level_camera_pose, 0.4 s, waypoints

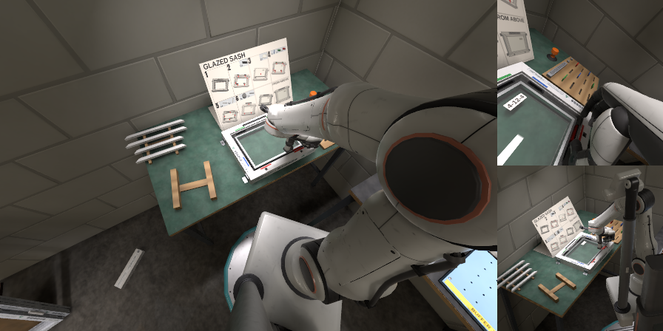R 212 637 457, 5 100 4, 86 -6 51, 34, tips 20 29 162, 22 105 163, 9 62 105, -14 58 93, -31 57 83. Base. Camera 698, 0 87 48, 100 0 0
R553659364505600504586494551034t500500500i500500500m500500500r500500500l500500500 B500500500

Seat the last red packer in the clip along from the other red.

R557657368505600503586494551030t502503499i501496499m500500497r500499498l502499499
